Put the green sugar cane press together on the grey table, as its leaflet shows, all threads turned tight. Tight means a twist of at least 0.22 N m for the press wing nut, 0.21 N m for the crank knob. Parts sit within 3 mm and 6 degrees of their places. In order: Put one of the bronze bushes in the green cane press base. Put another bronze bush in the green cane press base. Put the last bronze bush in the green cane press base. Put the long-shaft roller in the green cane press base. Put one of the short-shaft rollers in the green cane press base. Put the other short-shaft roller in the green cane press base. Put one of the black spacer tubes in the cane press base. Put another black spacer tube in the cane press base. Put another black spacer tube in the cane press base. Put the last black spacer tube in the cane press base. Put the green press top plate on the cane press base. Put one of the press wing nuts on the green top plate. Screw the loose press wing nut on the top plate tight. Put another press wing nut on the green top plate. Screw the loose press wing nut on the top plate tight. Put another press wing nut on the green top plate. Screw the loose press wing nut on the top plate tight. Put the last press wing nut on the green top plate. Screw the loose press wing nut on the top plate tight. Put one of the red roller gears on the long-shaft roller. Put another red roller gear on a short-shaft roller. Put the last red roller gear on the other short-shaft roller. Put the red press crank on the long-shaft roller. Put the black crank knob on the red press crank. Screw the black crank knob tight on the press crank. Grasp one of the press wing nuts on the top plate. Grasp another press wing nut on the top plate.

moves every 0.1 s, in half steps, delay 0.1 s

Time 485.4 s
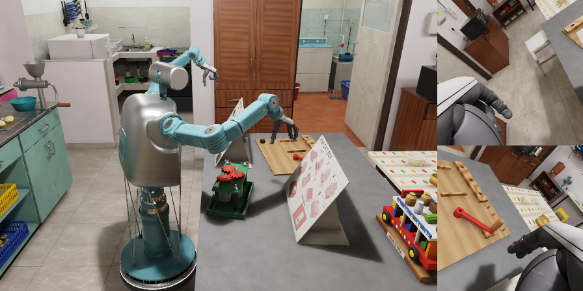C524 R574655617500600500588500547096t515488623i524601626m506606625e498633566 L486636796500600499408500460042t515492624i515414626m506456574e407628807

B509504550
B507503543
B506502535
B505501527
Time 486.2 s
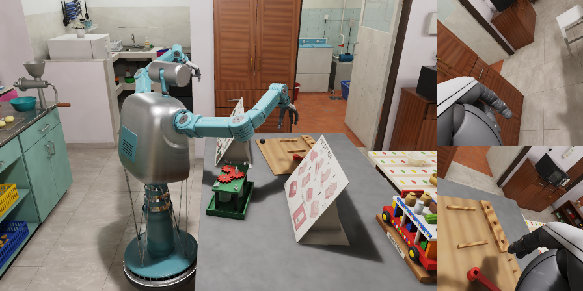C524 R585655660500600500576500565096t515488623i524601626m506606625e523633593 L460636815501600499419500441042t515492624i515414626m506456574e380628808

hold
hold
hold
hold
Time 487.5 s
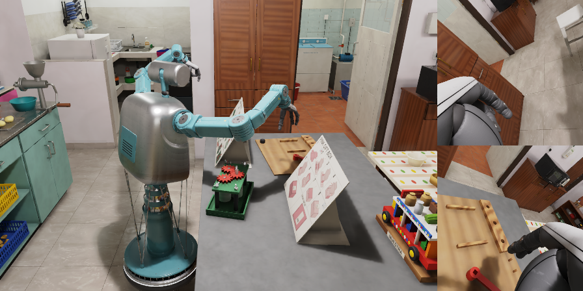C524 R587657659500600500576500565096t515488623i524601626m506606625e523633593 L460636815501600499419500441042t515492624i515414626m506456574e380628808

R554566500
R566582500
R575590500500498500500
R577594500
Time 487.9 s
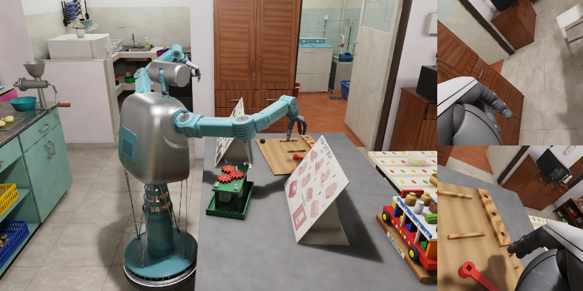C524 R599673659500600500576500566096t515488623i524601626m506606625e526635597 L460636815501600499419500441042t515492624i515414626m506456574e380628808

R575590500e534510555
R564578499
R549560499t500508502i500500499m500497500
R535544499t500513502i500494500m500492500
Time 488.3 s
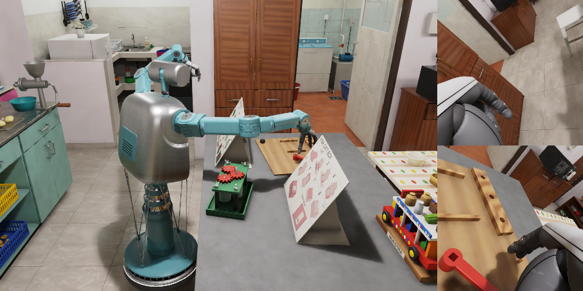C524 R614691659499600500575501566096t515488623i524601626m506606625e533638608 L460636815501600499419500441042t515492624i515414626m506456574e380628808

R523526500t500516501i500492499m500488500
R511512501t500512500m500488500
Rt500509499i500493499m500488500
Rt500511500i500489500m500488500
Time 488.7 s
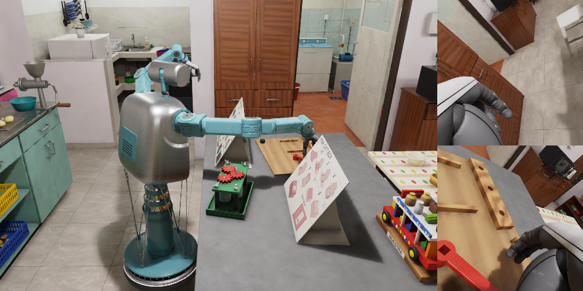C524 R618696659500600500575500566073t515505625i523592625m506593625e536641614 L460636815501600499419500441042t515492624i515414626m506456574e380628808

Rt500514500i500487500m500488500
Rt500513500i500488500m500488500
Rt500510500i500488500m500488500
Rt500500499i500499500m500499500
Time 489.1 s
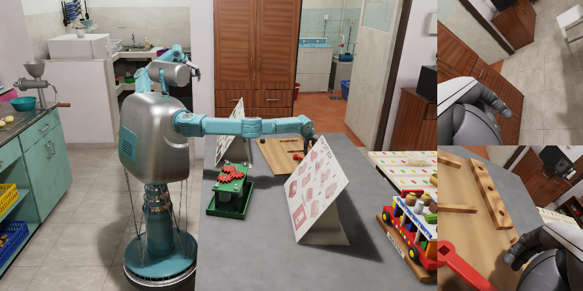C524 R618696659500600500575500566045t515519624i523578625m506579625e536641614 L460636815501600499419500441042t515492624i515414626m506456574e380628808

Rt500504499i500497500m500497499
Rt500501500i500497500m500496500
Ri500497500m500497500
Rt500506499i500495499m500496499
Rt500501500i500499500m500499500
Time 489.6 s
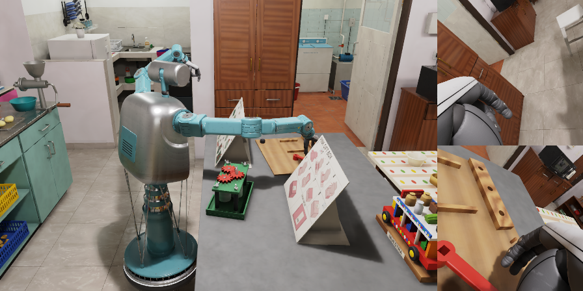C524 R618696659500600500575500566035t515523624i523572625m506573625e536641614 L460636815501600499419500441042t515492624i515414626m506456574e380628808

Rt500503500i500498500m500498500
Rt500498501i500501501m500500501
R499510498
R499526498
R500536500t500499500
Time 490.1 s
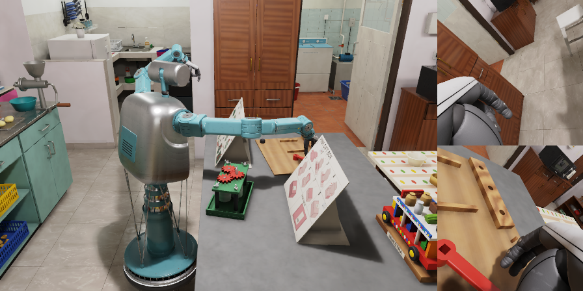C524 R618697659500600500575500566033t515523624i523572626m506572625e536642614 L460636815501600499419500441042t515492624i515414626m506456574e380628808

R501536502
R501530502
R500520500
R499512498
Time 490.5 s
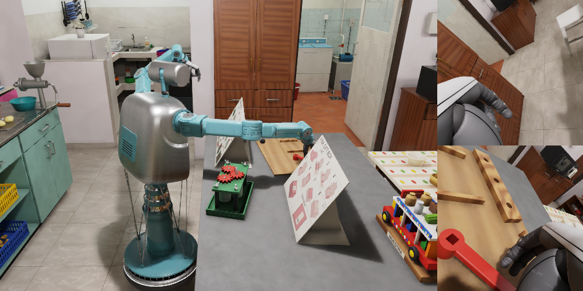C524 R618704659500600500575500566034t515523624i523572626m506572625e536645615 L460636815501600499419500441042t515492624i515414626m506456574e380628808

R500506500
hold
hold
Rt500503500i500495500m500496500
Rt500505500i500493500m500495500
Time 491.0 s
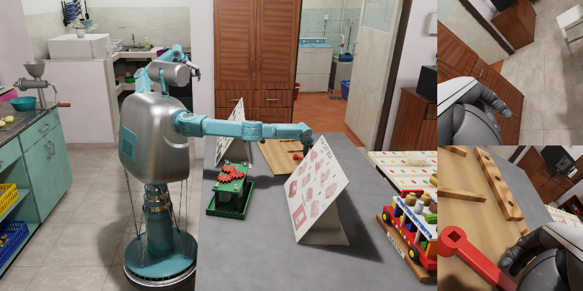C524 R618705659500600500575500566034t515523624i523572626m506572625e536646615 L460636815501600499419500441042t515492624i515414626m506456574e380628808

Rm500495500
Rt500504500i500493500m500495500
Rt500504500i500493500m500495500
Rt500504500i500493500m500495500
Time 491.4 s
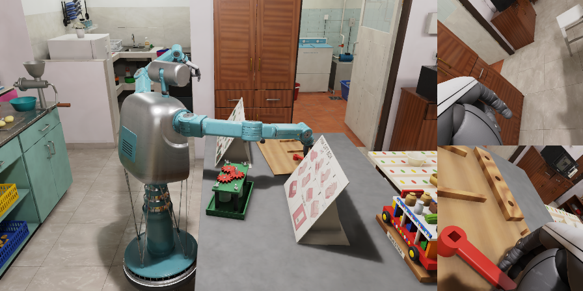C524 R618705659500600500575500566023t515527624i524565626m506566626e536646615 L460636815501600499419500441042t515492624i515414626m506456574e380628808

Rt500504500i500493499m500494500
Rt500499500i500498499m500494500
Rm500494500
Rt500509498i499494498m500497498
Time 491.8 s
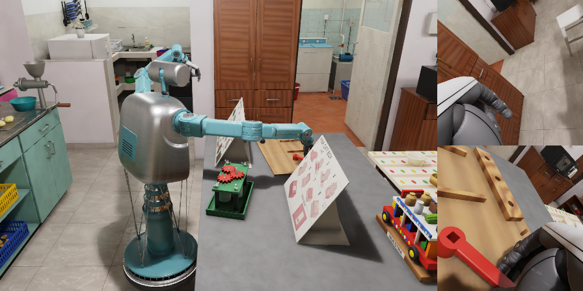C524 R618705659500600500575500566015t515529625i524559626m506560626e536646615 L460636815501600499419500441042t515492624i515414626m506456574e380628808

Rt502523493i498488497m500493496
Rt504535486i497483494m499488493
Rt504536484i496482492m499485492
R500496500i496481492m499484492
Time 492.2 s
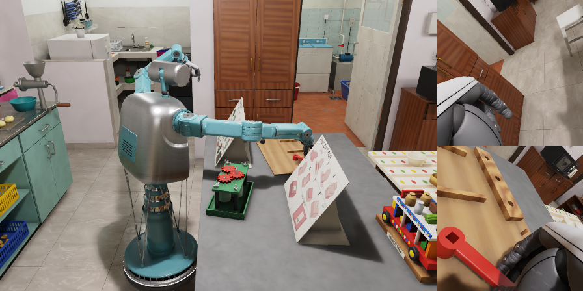C524 R618705659500600500575500566012t515531624i524558626m506558625e536646615 L460636815501600499419500441042t515492624i515414626m506456574e380628808

R500488500
R502478499
R500468500
R501464502
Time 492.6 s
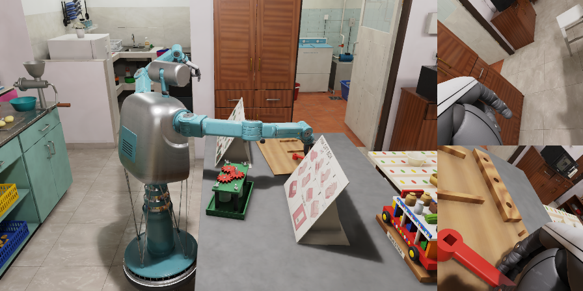C524 R618703659500600500575500566012t515531624i524557626m509559625e536645615 L460636815501600499419500441042t515492624i515414626m506456574e380628808

R500464500
R500468500
R498478501
hold
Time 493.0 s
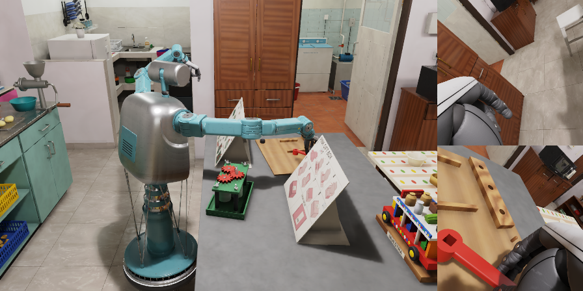C524 R618696659500600500575500566012t515531624i524557626m509559626e536642614 L460636815501600499419500441042t515492624i515414626m506456574e380628808

hold
R500496500500498500500t506535485m496483491
R491484505500494500500
R480472510500488500500
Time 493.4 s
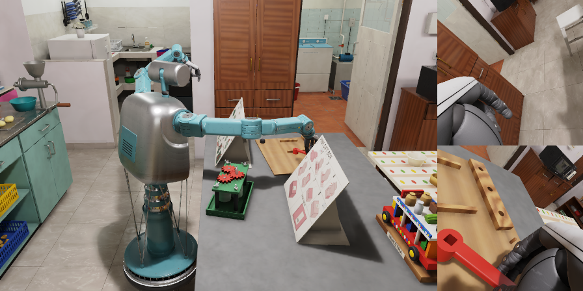C524 R618695659500600500574500567012t515531624i524558626m506559626e536642614 L460636815501600499419500441042t515492624i515414626m506456574e380628808

R468454513502482499500e490476480
R459440516502478499500t505535484i496480491m502486492
R448428521502472499500
R442420522502468499500
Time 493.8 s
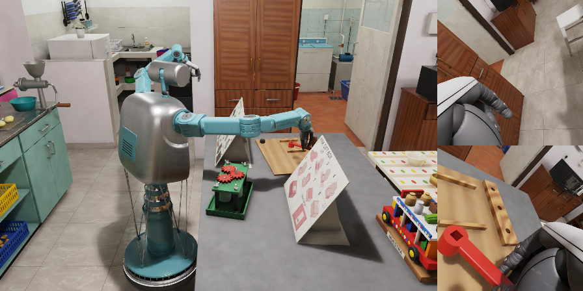C524 R610685663500600501564499577011t516531625i520558626m505557625e534638610 L460636815501600499419500441042t515492624i515414626m506456574e380628808

R440416525502466501500t503535484i502478490m499487493
R440414525501464502500
R440416525501466502500
R442418524502468499500t500535484i503478490m500489494
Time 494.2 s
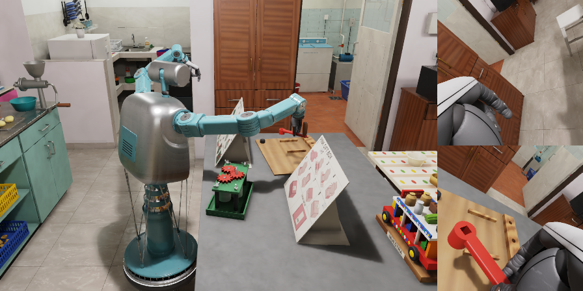C524 R598667668500600502542498591011t518531625i516558626m505556624e531634606 L460636815501600499419500441042t515492624i515414626m506456574e380628808

R450430522502472499500e498472507
R461446517501476502500
R474462511501484502500t500535484i499480491m499487494
R483476507502490501500
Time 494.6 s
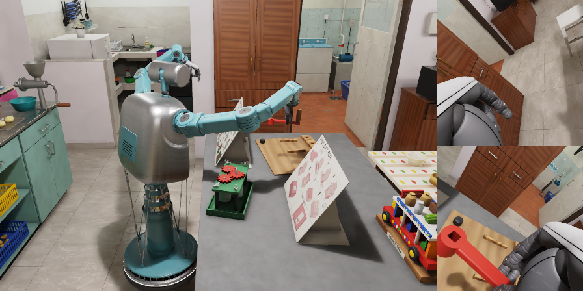C524 R588654672499600503524497597012t514531624i522557626m506558625e531629607 L460636815501600499419500441042t515492624i515414626m506456574e380628808

R491486505
Ri497481492m499484492
hold
hold
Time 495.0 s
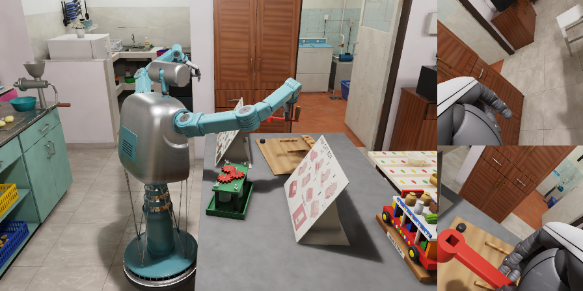C524 R586651672499600504521496598012t512532624i521558626m504559626e531628607 L460636815501600499419500441042t515492624i515414626m506456574e380628808

Rt506533485i499479491 B500500499
B500501494
Ri501478490 B501503485
Ri503476489m502486493 B501506475
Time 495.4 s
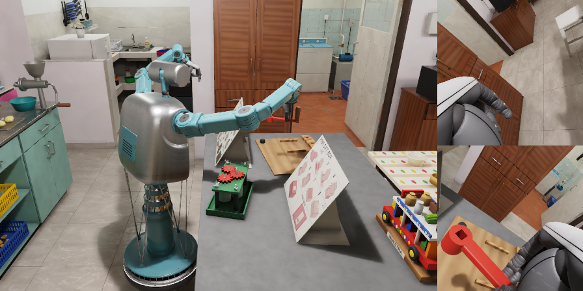C524 R586651670499600504523497597011t514532624i516559626m503557625e530628607 L462636814501600499419500442042t515492624i515414626m506456574e381628809

Rt502534485i501477490m502488494 B502508464
Ri496482492m501486493 B503510455
Ri495486494m500484491 B503511447
Rt507535485i494488495 B503513439
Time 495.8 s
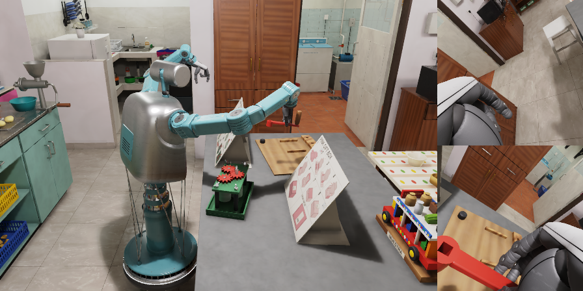C524 R583651653499600504534496594011t510531624i525555625m506560626e521628598 L477636811500600499412500452042t515492624i515414626m506456574e394628814

Rt509535485i496485494 B504514433
Rm497481490 B505515429
B505516426
Rt510534485i497483492 B505517424
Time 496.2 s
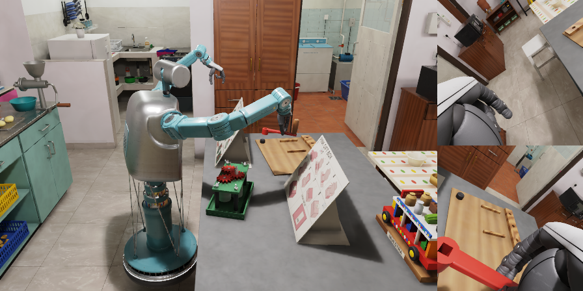C524 R572651624500600504553496584011t510532624i523556626m510559626e501628583 L502636800500600499404500472042t515492624i515414626m506456574e421628821

Rm494481489 B505516423
R500498500498500501500 B505516424
Rt511534485i495486494m494480489 B504515427
B504515432
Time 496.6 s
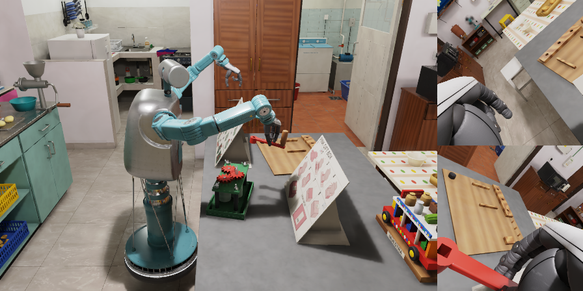C524 R554652594501600503572497569010t511531624i526555625m511559626e475628572 L527636782500600499400500495042t515492624i515414626m506456574e453628822

Rt512535484i495486493 B504514437
Ri496483492m496481490 B503512444
Ri496481491m497484491 B503510452
R498498501 B502508461
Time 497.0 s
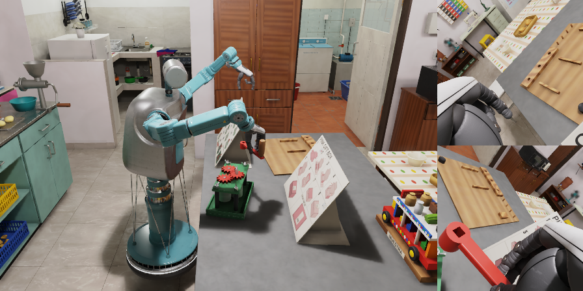C524 R534652574502600503584497555012t519530625i524558626m508556625e451628567 L544636764500600499401500514042t515492624i515414626m506456574e480628816

Rt503536484i497480491m497486492 B502506470
Rt502535484i499477490m500490495 B501504480
Rt500535484m501493497 B500502490
hold
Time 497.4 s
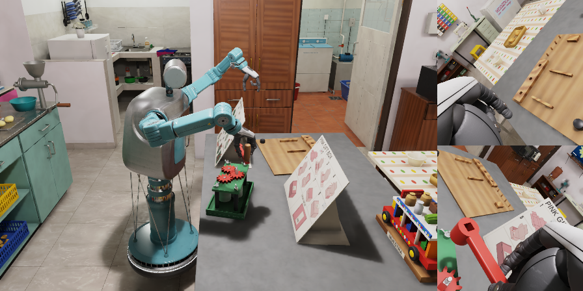C524 R524652567502600503588497547011t521531625i521559626m504554624e439628567 L550636755500600499403500522042t515492624i515414626m506456574e492628812

Rt499535485m501492496
Rt498534484
hold
Rt497534484m499490494
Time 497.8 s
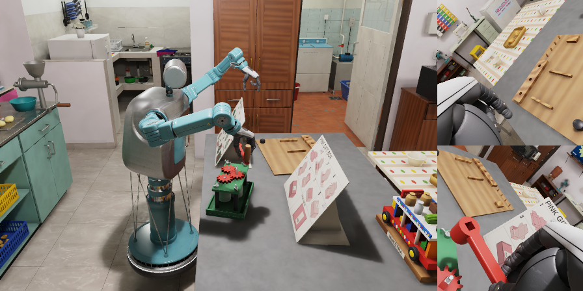C524 R524652567502600503588497547011t520532624i520559626m506556625e438628567 L550636755500600499403500522042t515492624i515414626m506456574e492628812

hold
hold
R509502487
R518508474t501533485m501487493
